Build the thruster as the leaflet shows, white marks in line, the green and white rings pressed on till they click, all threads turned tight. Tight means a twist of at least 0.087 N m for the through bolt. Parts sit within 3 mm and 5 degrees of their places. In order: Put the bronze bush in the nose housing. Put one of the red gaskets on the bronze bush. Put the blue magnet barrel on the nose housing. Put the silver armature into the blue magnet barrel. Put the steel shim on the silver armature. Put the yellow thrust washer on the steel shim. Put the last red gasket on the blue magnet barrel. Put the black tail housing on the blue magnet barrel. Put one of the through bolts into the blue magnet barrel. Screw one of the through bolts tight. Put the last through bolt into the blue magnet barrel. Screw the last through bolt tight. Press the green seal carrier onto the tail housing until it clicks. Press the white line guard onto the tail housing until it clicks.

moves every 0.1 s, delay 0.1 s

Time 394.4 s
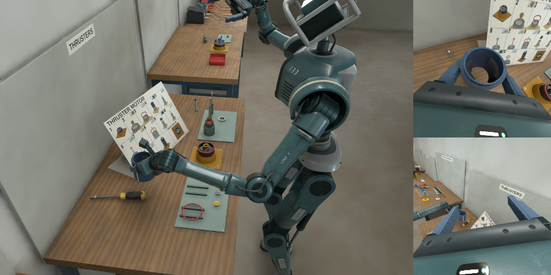C537 R510583568419507441444459572110e578632648 L441696479446557562575499566083e543681429

L532480542501519501500
L533482541502519501500
L535485543502519501500e498504511
L536489543501519501500
L538493544501519501500
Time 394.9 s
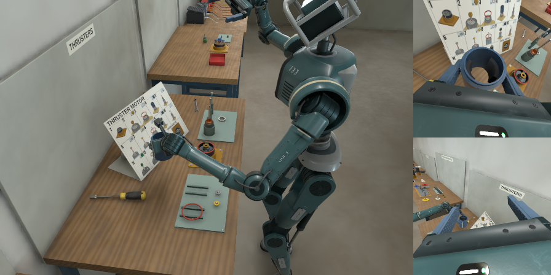C537 R510583568419507441444459572110e578632648 L458689501470556577593499537083e542681432

L537496541501518501500
L538499540502519500500
L537502538502519500500
L538507537501519500500
L536511534501518500500
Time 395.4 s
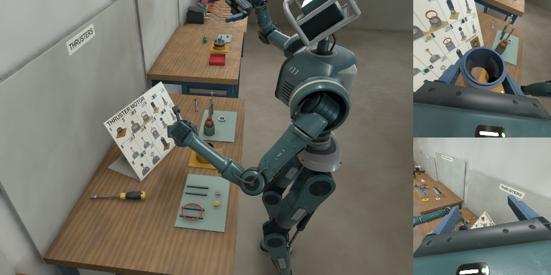C537 R510583568419507441444459572110e578632648 L478690523499555583600499502083e541683439

L534515531501518500500
L533519528501518500500e501507521
L530523524500518500500
L527527519500517500500
L520525513501515500500
